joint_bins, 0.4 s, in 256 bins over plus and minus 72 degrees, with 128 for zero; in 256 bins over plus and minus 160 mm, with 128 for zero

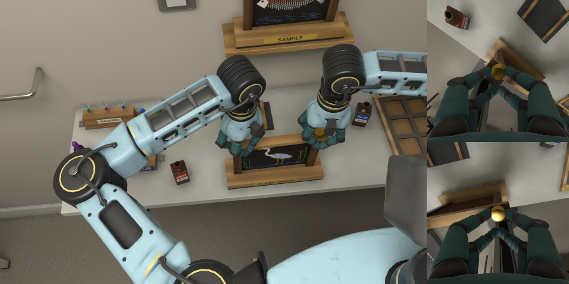R joints 90 25 -86 105 -89 94 2, 414 -30 185, 0 0 -100, -20 -98 0, 18, tips 18 -17 131, 19 17 131, -19 5 130, -19 -5 130. L joints 81 45 -75 115 -92 100 14, 420 144 184, 0 0 -100, 59 -81 0, 19, tips 19 18 131, 19 -18 131, -19 -6 130, -19 6 130. Torso joints 712. Base. Camera 11 199 894, 51 1 -86, -10 -99 -7

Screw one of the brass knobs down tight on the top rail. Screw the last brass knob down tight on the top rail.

129 126 127 126 129 126 162 8 128 128 128 128 128 128 128 128 128 128 128 128 128 130 128 130 128 128 93 9 128 128 127 128 128 127 128 128 127 128 128 127 129 128 128 128
